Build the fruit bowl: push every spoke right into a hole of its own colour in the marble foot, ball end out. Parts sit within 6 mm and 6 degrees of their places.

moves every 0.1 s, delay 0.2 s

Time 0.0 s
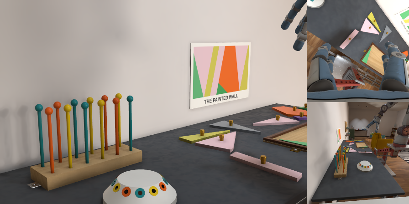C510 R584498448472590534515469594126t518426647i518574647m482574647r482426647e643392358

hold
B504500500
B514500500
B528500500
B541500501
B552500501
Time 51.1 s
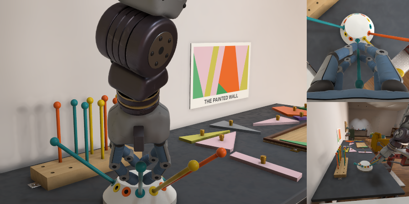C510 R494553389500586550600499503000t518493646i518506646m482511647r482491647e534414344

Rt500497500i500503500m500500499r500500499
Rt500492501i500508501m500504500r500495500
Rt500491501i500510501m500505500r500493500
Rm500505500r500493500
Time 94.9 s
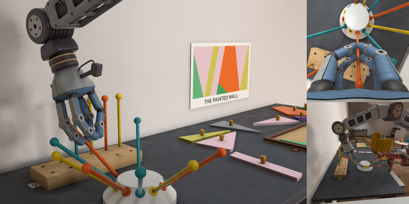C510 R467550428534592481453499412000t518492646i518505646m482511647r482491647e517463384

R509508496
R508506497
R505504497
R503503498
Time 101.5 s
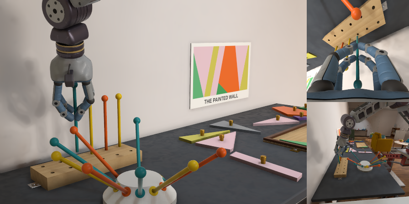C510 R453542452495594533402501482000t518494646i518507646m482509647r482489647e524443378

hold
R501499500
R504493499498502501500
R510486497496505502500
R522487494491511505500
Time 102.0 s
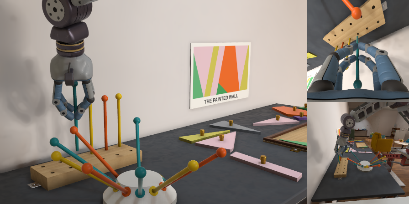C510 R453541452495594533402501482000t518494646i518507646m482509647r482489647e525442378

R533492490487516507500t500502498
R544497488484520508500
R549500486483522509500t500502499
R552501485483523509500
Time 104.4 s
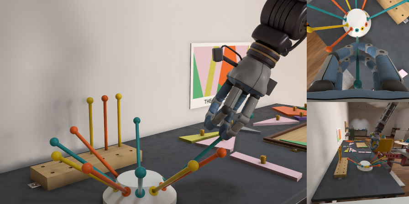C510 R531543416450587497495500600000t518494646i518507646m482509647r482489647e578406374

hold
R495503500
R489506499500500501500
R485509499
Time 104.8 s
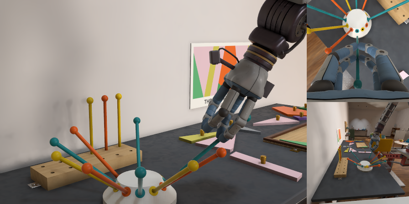C510 R531544416450586497495500600000t518494646i518507646m482509647r482489647e578407374

R486509499500500501500
R489508499500500501500
R493505499
R496503500
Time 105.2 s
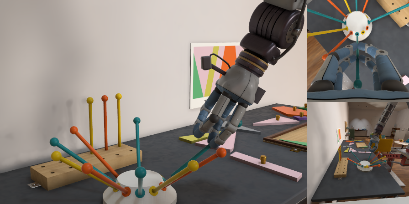C510 R525547415449586497495500600000t518494646i518507646m482509647r482489647e574409377

hold
R500500500
hold
hold
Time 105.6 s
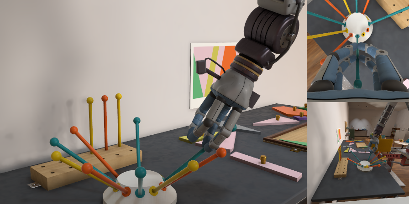C510 R524548415449586497495500600000t518494646i518507646m482509647r482489647e573410378

R500501500
R499502500500500501500
R497503500
R495504500
R492506499
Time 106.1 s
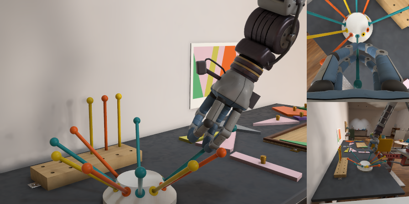C510 R524549415448585497495500600000t518494646i518507646m482509647r482489647e572410378

R490508499
R490509499
R492507500
R494504500
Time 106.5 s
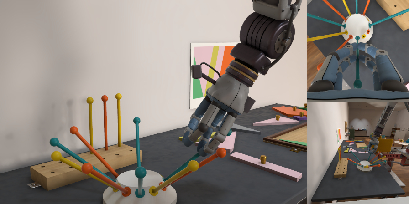C510 R520552415448585497495500600000t518494646i518507646m482509647r482489647e569412380

R496502500
hold
hold
hold
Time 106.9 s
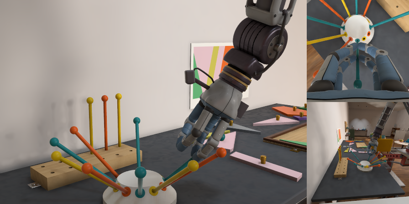C510 R518553415448585497495500600000t518494646i518507646m482508647r482489647e568413381

hold
hold
hold
hold
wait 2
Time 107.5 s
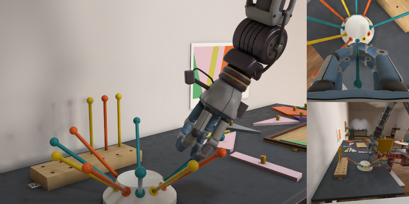C510 R518553415448585497495500600000t518494646i518507646m482509647r482489647e568413381

Ri500496498
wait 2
Rt500500499i500499499m500496498r500505498
Rt500494500i500505500m500502499r500500499
Rt500490501i500510501m500507500r500496500
Rt500490501i500510501m500508500r500495500
Rm500507500r500495500
Rt500498500i500503500m500503500
hold
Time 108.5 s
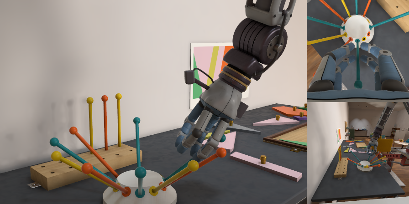C510 R518553415448585497495500600017t518483647i518516647m482516647r482485647e568413381

hold
R500493500
R500483500
R498476502502497500500i500499500
R495475505503492499500
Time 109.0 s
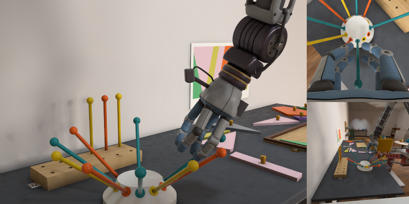C510 R518550415448585497495500600018t518483647i518517647m482517647r482483647e569411379

R489478510505484498500
R483482515507476496500
R475490517509471493500
R468496516511469491500
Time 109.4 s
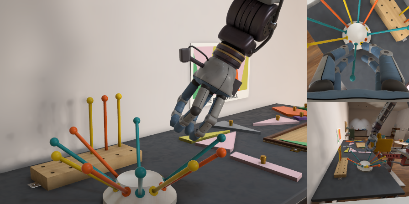C510 R514541419451587493474493596017t518483647i518516646m482517647r482483647e570409374

R461500516512470489500
R458500516513471489500
R455501517514472488500
R453500517516473488500
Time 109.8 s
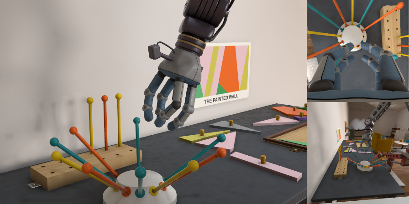C510 R500540425469594490435486575017t518483647i518516646m482517647r482483647e558414376

R451499518518474488500
R451497518519476488500
R451497519520477489500
R453496519522478489500
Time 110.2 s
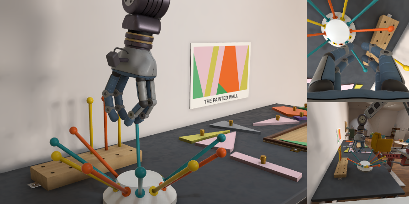C510 R481540433487599505410486542017t518483647i518516646m482517647r482483647e543422376

R461499520521479490500
R470504520520480490500
R481511522516483491500
R488515522512487493500
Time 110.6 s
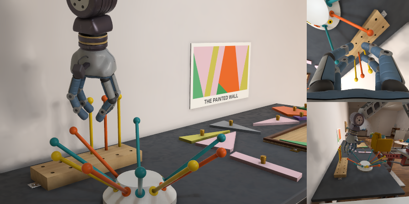C510 R465540442497595531401494509017t518483647i518516646m482517647r482483647e531431373

R495516520506492496500
R498514516
R500509510
R500504504
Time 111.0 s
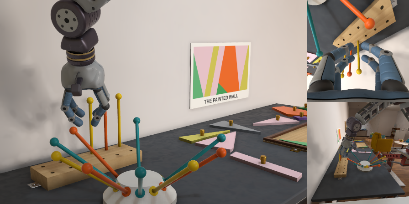C510 R461546451499592540400500496017t518483647i518516646m482517647r482483647e526438376

hold
R501501500501500500500
R500500500
hold
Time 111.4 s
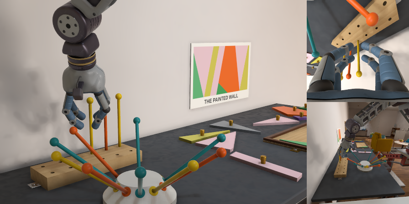C510 R461547452498591541400500496017t518483647i518516646m482517647r482483647e526439377

hold
hold
R500504505
R499509510499500500500
R499513514
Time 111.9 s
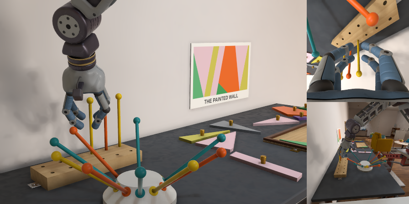C510 R461547452498591541400500496017t518483647i518516646m482517647r482483647e526440377

R499512514499500499500
R499511513
R499509510
R500506506
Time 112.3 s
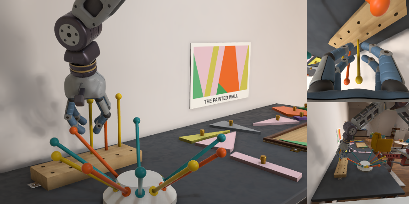C510 R461552458499592540400501496017t518483647i518516646m482517647r482483647e524446381

R500503503
hold
hold
Rt500502500i500499500m500498500r500502500
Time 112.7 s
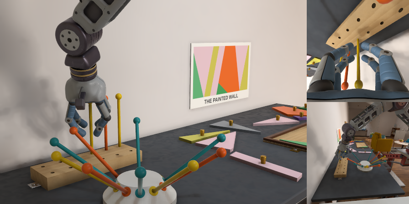C510 R461554460499592540400501496017t518483647i518516646m482517647r482483647e524448382

Rt500505500i500495500m500494500r500505500
Rt500505500
Rt500505500i500495500m500494500r500505500
Rt500505500i500495500m500494500r500505500
Rt500505500i500495500m500494500r500505500
Rt500505500i500495500m500499499r500501500
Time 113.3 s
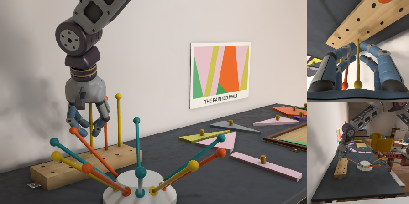C510 R461554460499592540400501496007t518489647i518511647m482511647r482488647e524448382

Rt500505500i500495500r500500499
R500500500t500503498i500496498m500492496r500507497
R500497500t500506496i500490494m500485494r500514494
R500492500t500502498i500496497m500492498r500507498
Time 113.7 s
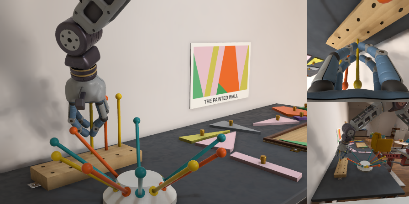C510 R461554460499592540400501496000t518494647i518507647m482510647r482488647e524448382

R500484500m500493498
R500477500
R500474500t500502499i500497499
R500477500
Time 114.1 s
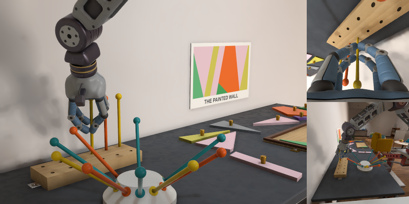C510 R461550460499592540400501496000t518494646i518507646m482509647r482489647e525445381

R500486500
hold
hold
hold
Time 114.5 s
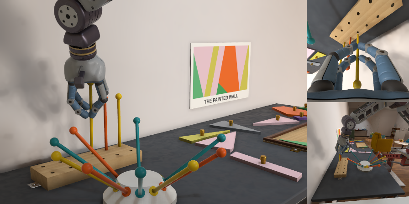C510 R461542460499592540400501496000t518494646i518507646m482509647r482489647e527442380

R504492499499502500500
R510484497497504501500
R522477493493508502500
R533476489489513503500
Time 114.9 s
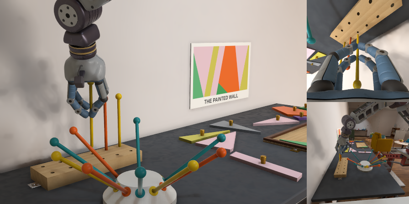C510 R462540459500592539400501497000t518494646i518507646m482509647r482489647e528440380

R542476483484517504500
R547478479481519505500
R550482478480521506500
R552488479481523507500
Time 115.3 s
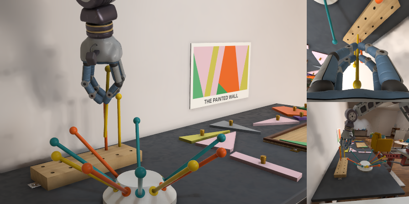C510 R476531453501597522401497517000t518494646i518507646m482509647r482489647e539428379

R553497484482524508500
R554504488483525508500
R554512491484524509500
R554517490484522509500
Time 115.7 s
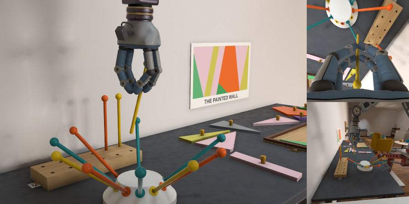C510 R497527445493600498413495549000t518494646i518507646m482509647r482489647e554419380

R552521490485520510500
R547522489487518510500
R538519490489515509500
R528516490492512507500
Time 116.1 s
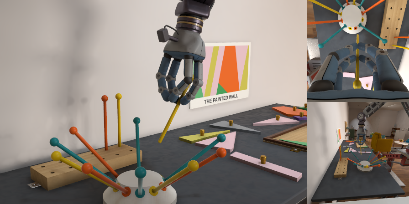C510 R518534440476595481433497574000t518494646i518507646m482509647r482489647e568416385

R514515491495508505500
R502514492497505503500
R494513492
R491510493
